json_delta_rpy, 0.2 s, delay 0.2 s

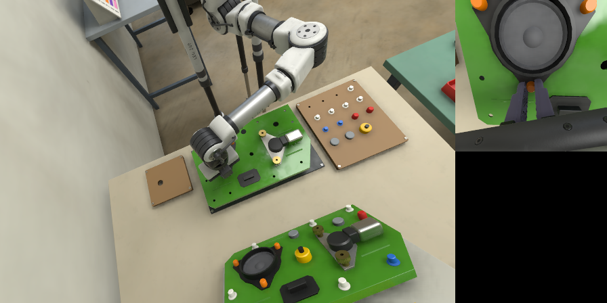R 714 -228 50, 0 -1 -100, -23 97 -1, 13. Base. Camera 964 -179 705, -44 -2 -90, 37 91 -20

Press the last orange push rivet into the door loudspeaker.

{"arm": {"grip": 0.20}}
